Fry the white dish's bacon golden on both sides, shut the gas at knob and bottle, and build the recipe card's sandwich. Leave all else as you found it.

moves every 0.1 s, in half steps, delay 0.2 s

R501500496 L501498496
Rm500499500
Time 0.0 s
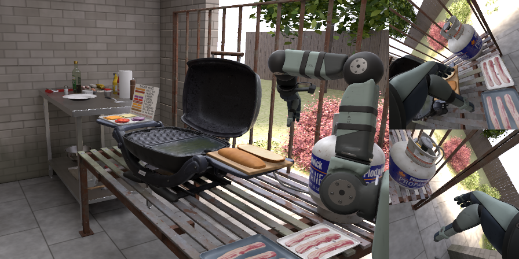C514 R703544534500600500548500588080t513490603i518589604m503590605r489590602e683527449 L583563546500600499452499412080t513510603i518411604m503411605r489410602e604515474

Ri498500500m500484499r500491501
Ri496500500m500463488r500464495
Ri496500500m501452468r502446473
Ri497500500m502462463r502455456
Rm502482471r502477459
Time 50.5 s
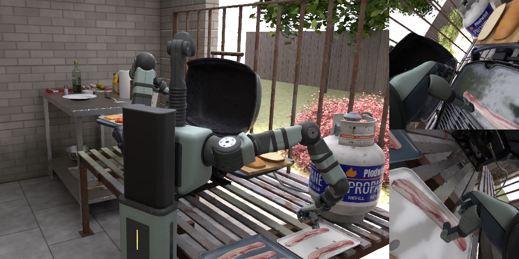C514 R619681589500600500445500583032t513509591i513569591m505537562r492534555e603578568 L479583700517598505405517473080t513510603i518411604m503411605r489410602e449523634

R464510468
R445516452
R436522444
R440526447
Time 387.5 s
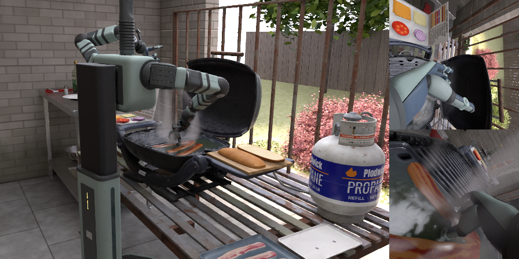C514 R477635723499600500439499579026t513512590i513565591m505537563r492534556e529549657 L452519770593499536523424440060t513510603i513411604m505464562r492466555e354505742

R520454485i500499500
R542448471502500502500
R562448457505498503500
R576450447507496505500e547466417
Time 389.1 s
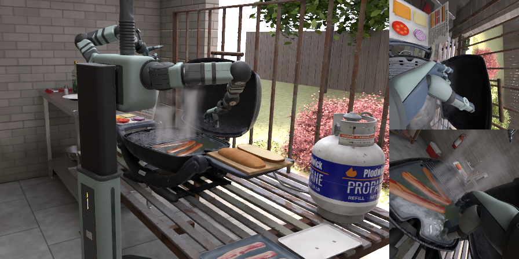C514 R523602694489599513435483574027t513512590i513567592m505537563r492534556e544528608 L453519769593499536523424440060t513510603i513411604m505464562r492466555e354505742

hold
hold
R500498498
hold
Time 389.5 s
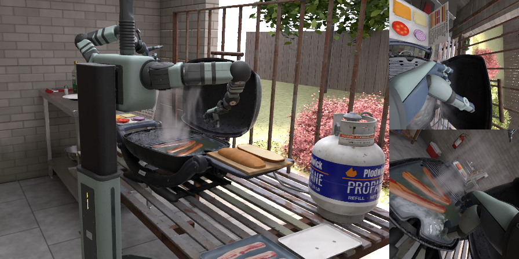C514 R523602694489599512435483574027t513512590i513567592m505537563r492534556e544528609 L453519769593500536523424440060t513510603i513411604m505464562r492466555e354505742

hold
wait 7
R485514509499492496500t500499500i500501499
R473532519497482494500t500497500i500503499
R461550531494474491500
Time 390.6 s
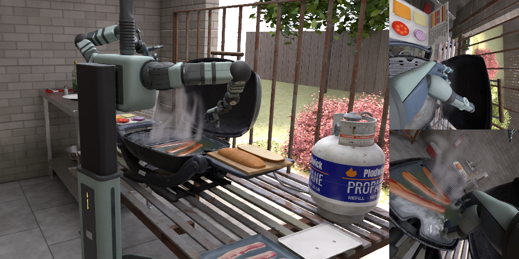C514 R522603695490599512433484573027t513512590i513567592m505537563r492534556e545528610 L453519769593499536523424440060t513510603i513411604m505464562r492466555e354505742

R452560539492468489500i500502500
R448564541492466489500t500499500
R450562539492466489500
R458550529494472491500
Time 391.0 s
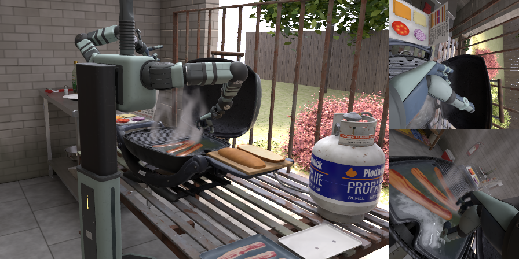C514 R511618704495600504416494554031t513509591i513569591m505537563r492534556e543531631 L453519770593500536523424440060t513510603i513411604m505464562r492466555e354505742

R471534519497480492500
R485516509
R496504499500498498500e499510508
hold
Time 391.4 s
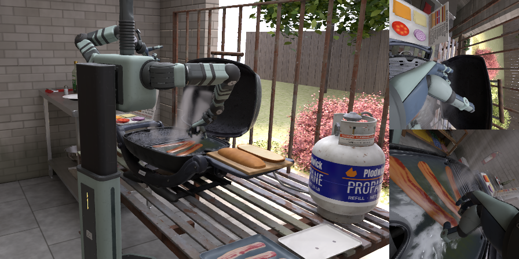C514 R506624708500600501410499543031t513509591i513569591m505537563r492534556e538534644 L452519770593499536523423440060t513510603i513411604m505464562r492466555e354505742

hold
hold
hold
hold
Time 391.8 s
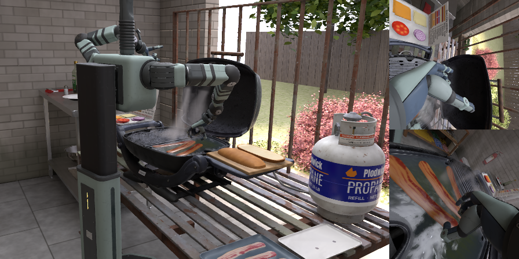C514 R506624707500600500410500543031t513509591i513569591m505537563r492534556e538535644 L453519770593499536523424440060t513510603i513411604m505464562r492466555e354505742

hold
hold
R500516500t500501500i500499500
R501532504t500504500i500496500m500500499r500500499
R500538502t500501500i500499500
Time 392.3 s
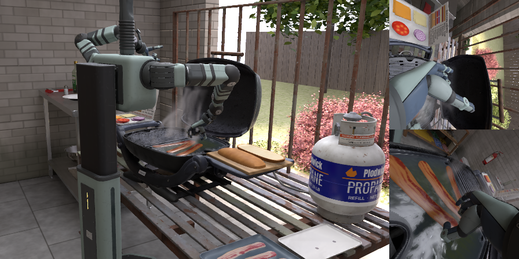C514 R506625708500600501410500544031t513509591i513569591m505537563r492534556e538535644 L452519769593499536523424440060t513510603i513411604m505464562r492466555e354505742

R500534500500500500500
R500528498i500501500
R500522498
R500512498
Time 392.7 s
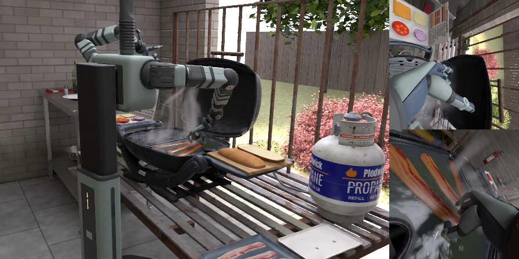C514 R506632709500600500410500543029t513511591i513568591m505537562r492534555e536540647 L452519770593500536523424440060t513510603i513411604m505464562r492466555e354505742

hold
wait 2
R500500498
R500504498
R499508496
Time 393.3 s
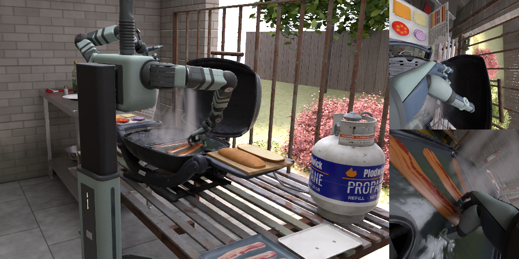C514 R506635709500600500410500544029t513511591i513568591m505537562r492534555e536542648 L452519770593499536523424440060t513510603i513411604m505464562r492466555e354505742

R499508496
R499498496
hold
hold
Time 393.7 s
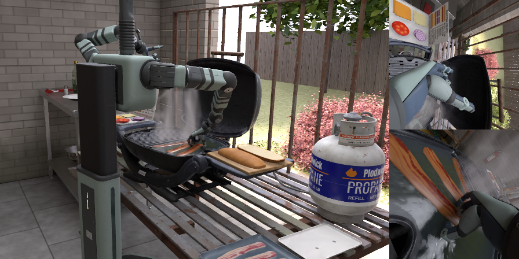C514 R506635708500600500410500543029t513511591i513568591m505537562r492534555e536542648 L452519769593499536523424440060t513510603i513411604m505464562r492466555e354505742

hold
hold
hold
hold
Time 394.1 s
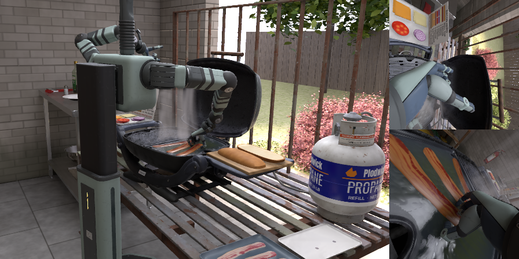C514 R506635708500600500410500544029t513510591i513568591m505537562r492534555e536542648 L452519770593499536523424440060t513510603i513411604m505464562r492466555e354505742

R505500495
R509500494
R511500492
R511500492
R511500492
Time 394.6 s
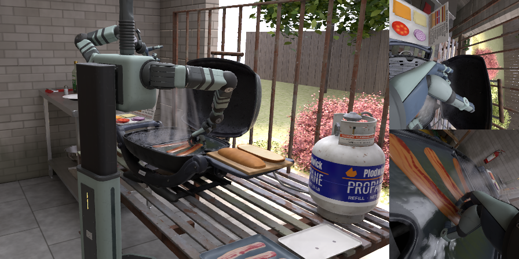C514 R507635708500600500410500544029t513511591i513568591m505537562r492534555e536542647 L452519770593499536523424440060t513510603i513411604m505464562r492466555e354505742

R511500492
R513500492
R511500492
hold
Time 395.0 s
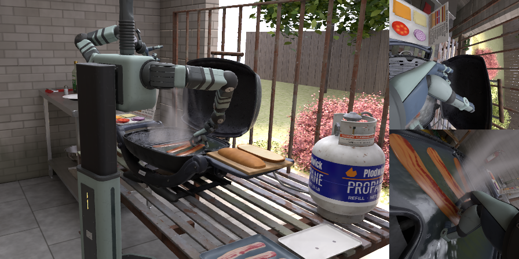C514 R510635707500600500410500543029t513511591i513568591m505537562r492534555e537541646 L452519770593499536523424440060t513510603i513411604m505464562r492466555e354505742

R501500496
Rt500500499
hold
R500498498i500501500
R498488498t500498500i500502500
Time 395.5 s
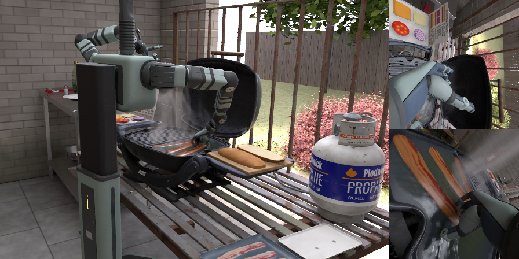C514 R511635706500600500410500544029t513511590i513568591m505537562r492534555e537541646 L452519770593499536523424440060t513510603i513411604m505464562r492466555e354505742

R496474501
R479466508500502500500i500501500
R458466517500506500500
R443468524500508500500
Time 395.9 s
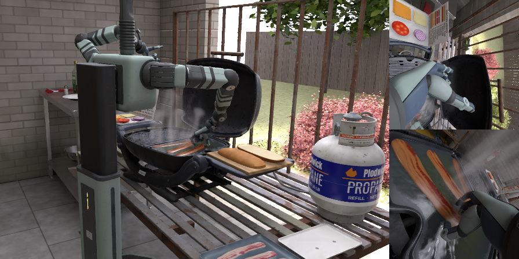C514 R509631707500600500410500544031t513510591i513570591m505537562r492534555e537538645 L453519770593500536523424440060t513510603i513411604m505464562r492466555e354505742

R436470527500508500500
R445478521500506500500
R460484515500504500500
R479492508
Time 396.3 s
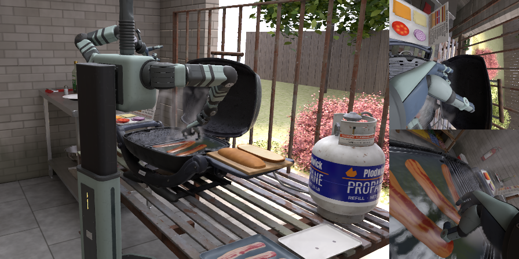C514 R496625713500600500413500549031t513509591i513570591m505537562r492534555e535536649 L452519770593499536523424440060t513510603i513411604m505464562r492466555e354505742

R492496501
hold
hold
hold
hold
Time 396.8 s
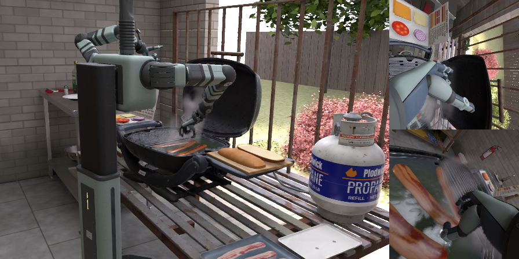C514 R494624714500600500413500550031t513509591i513570591m505537562r492534555e535535651 L452519770593499536523424440060t513510603i513411604m505464562r492466555e354504742

hold
R500516498t500501500i500498500
R500532500t500504500i500496500e495532505
R500536500t500501500i500499500e493534509
R500534498
R500528498i500501500
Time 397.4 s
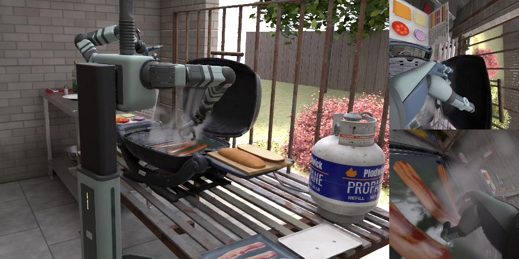C514 R494630715500600500413500550028t513512591i513567591m505537562r492534555e534540651 L452519770593499536523424440060t513510603i513411604m505464562r492466555e354504742

R500522498
hold
hold
R502498498
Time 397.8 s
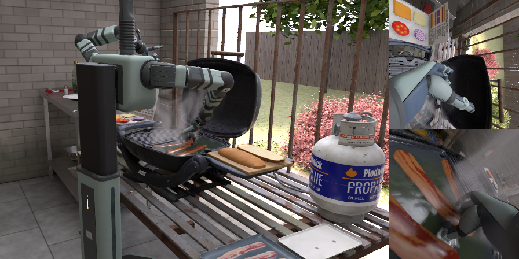C514 R494635715500600500413500549029t513511591i513568591m505537562r492534555e533543653 L452519770593499536523424440060t513510603i513411604m505464562r492466555e354504742

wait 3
R499500496
R499504496
R500508498
R500508498
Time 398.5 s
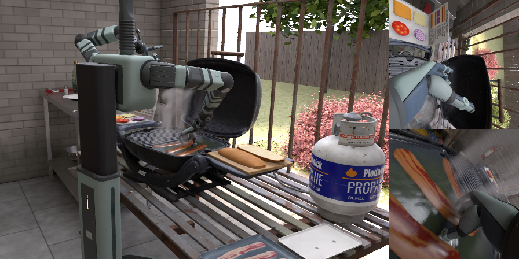C514 R494635715500600500413500550029t513511591i513568591m505537562r492534555e533543653 L452519770593499536523424440060t513510603i513411604m505464562r492466555e354504742

R499498496
hold
hold
hold
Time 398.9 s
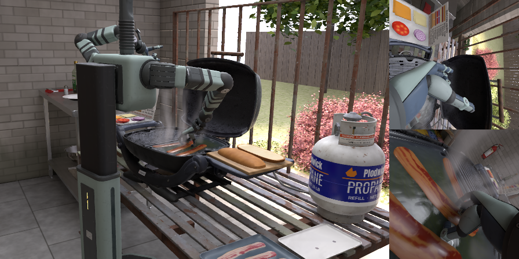C514 R494635715500600500413500550029t513511591i513568591m505537562r492534555e533543653 L452519770593499536523424440060t513510603i513411604m505464562r492466555e354504742

hold
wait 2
R504500497
R507500495
R511500490
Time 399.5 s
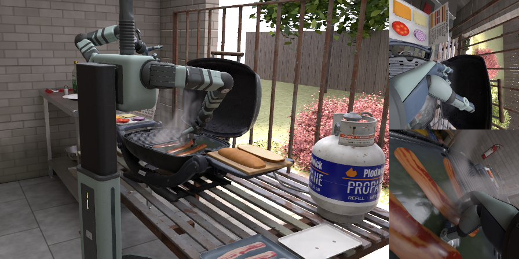C514 R494635715500600500413500550029t513511591i513568591m505537562r492534555e533543653 L452519770593499536523424440060t513510603i513411604m505464562r492466555e354504742

R511500490
R511500490
R511500492
R511500492
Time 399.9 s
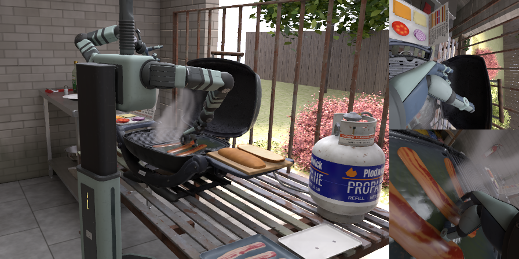C514 R496635713500600500413500550029t513511591i513568591m505537562r492534555e534543651 L452519770593499536523424440060t513510603i513411604m505464562r492466555e354504742

R511500492
R507500493
hold
hold
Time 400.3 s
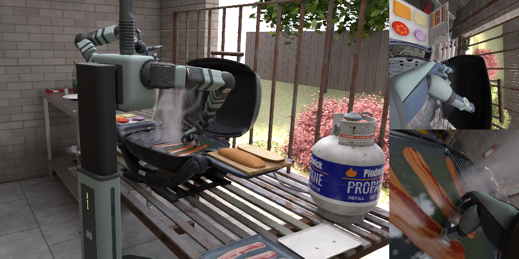C514 R499635712500600500413500550029t513511591i513568591m505537562r492534555e534543650 L452519770593499536523424440060t513510603i513411604m505464562r492466555e354504742

hold
R500484498t500500499
R502468498500502502500
R511452492503504504500
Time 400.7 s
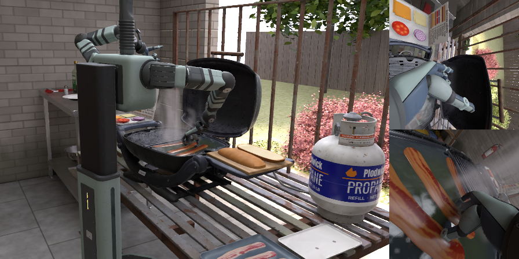C514 R499634712500600500413500550029t513511591i513568591m505537562r492534555e535542650 L452519770593499536523424440060t513510603i513411604m505464562r492466555e354504742

R521444482503508504500t500499500
R539438467505516505500t500499500
R554436457508520509500
R559436452508522511500
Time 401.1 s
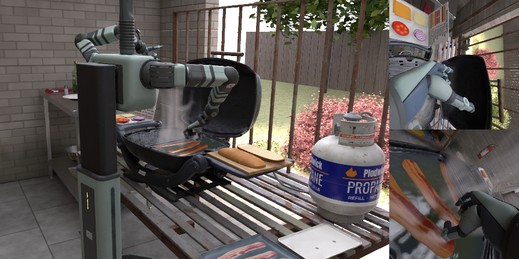C514 R503623709497600502417497556029t513511591i513568591m505537562r492534555e539535641 L452519770593499536523423440060t513510603i513411604m505464562r492466555e354504742

R561438451508522511500e522480403
R559438452508522509500e514488402
R553442455508522509500e505486412
R541454465505516507500e501486435
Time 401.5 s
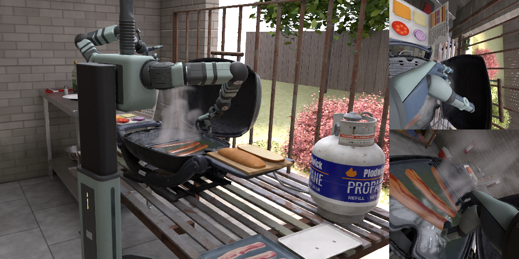C514 R516609699491599509428487568029t513510591i513568591m505537562r492534555e544530619 L453519769593499536523424440060t513510603i513411604m505464562r492466555e354504742

R528468475503512506500e499494456
R516482487
hold
hold
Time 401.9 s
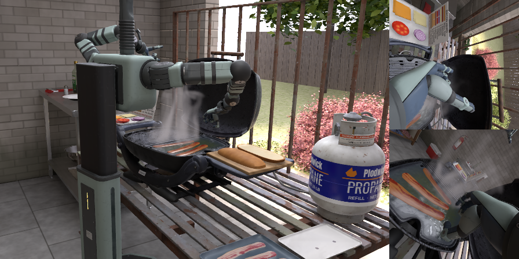C514 R523602693488598514435482574029t513510591i513568591m505537562r492534555e544528608 L453519769593500536523424440060t513510603i513411604m505464562r492466555e354505742

hold
hold
hold
hold
hold
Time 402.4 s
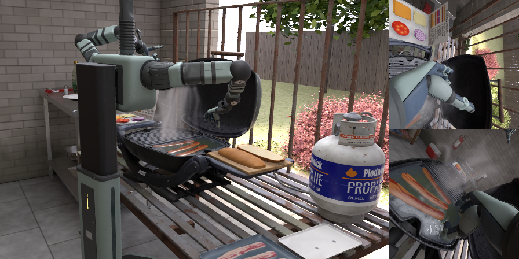C514 R523602694488598513435482574029t513510591i513568591m505537562r492534555e544528608 L453519769593500536523424440060t513510603i513411604m505464562r492466555e354504742

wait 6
R479506506500502498500i500501500
R458516513497502496500t500499500
R437524521495502497500
R421528525495504497500i500501500
R414532529495506495500
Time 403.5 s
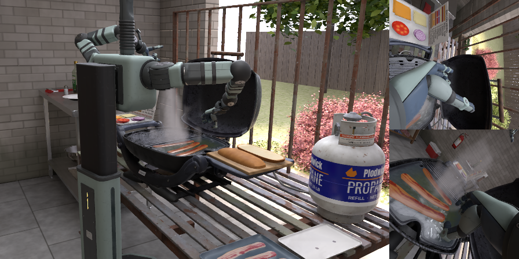C514 R517604696490599512436484575030t513510591i513569591m505537562r492534555e545529613 L453519769593500536523424440060t513510603i513411604m505464562r492466555e354504742

R412532529495506495500e495524566
R413534527495504495500
R413534527493504495500
R414532529493506495500
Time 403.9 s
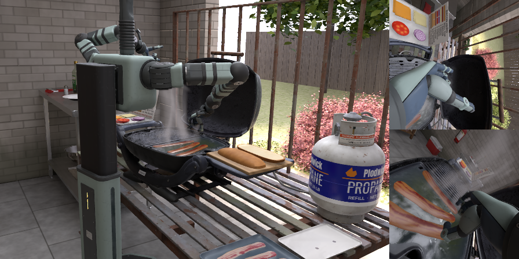C514 R497613703494600507438491578031t513510591i513570591m505537562r492534555e544533627 L452519770593500536523424440060t513510603i513411604m505464562r492466555e354505742

R414532529495506495500
R413532527495504495500e467530581
R419530526495504495500
R438524519497504496500
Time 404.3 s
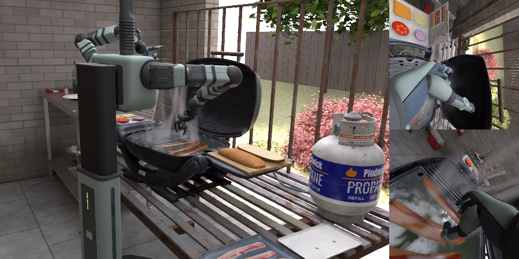C514 R478620709498600502441497581031t513510591i513570591m505537562r492534555e537538646 L452519770593499536523424440060t513510603i513411604m505464562r492466555e354504742

R457516511498502498500
R478508504
R494500499
hold
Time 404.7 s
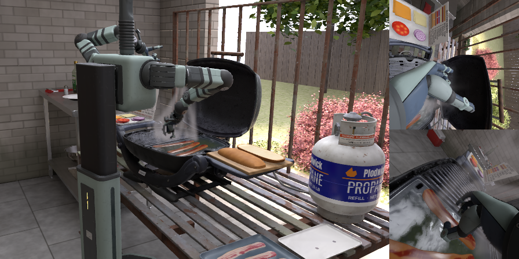C514 R468624713500600500443500582031t513510591i513570591m505537562r492534555e531541655 L452519770593499536523423440060t513510603i513411604m505464562r492466555e355504742

hold
hold
hold
hold
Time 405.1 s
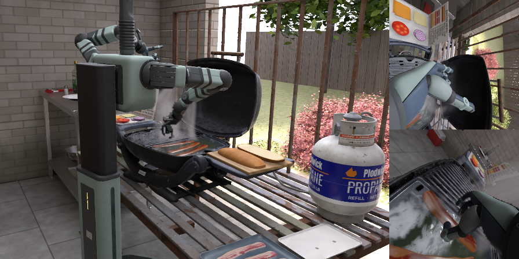C514 R468624713500600500443500582031t513510591i513570591m505537562r492534555e531541655 L452519770593500536523424440060t513510603i513411604m505464562r492466555e354504742

hold
hold
R500514500500504500500t500502500i500498500
R499530504t500503500i500497500
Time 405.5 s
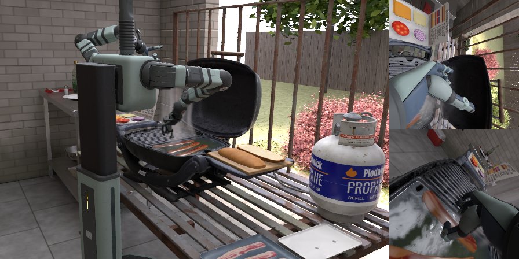C514 R468624713500600500443500582031t513510591i513570591m505537562r492534555e531541655 L452519770593499536523424440060t513510603i513411604m505464562r492466555e354504742

R497538505502504500500t500510499i501491498m500500498r500500499
R498536502t500502500i500499500m500500501r500500501
R500530498500502498500t500498500m500500501
R500520498r500500501
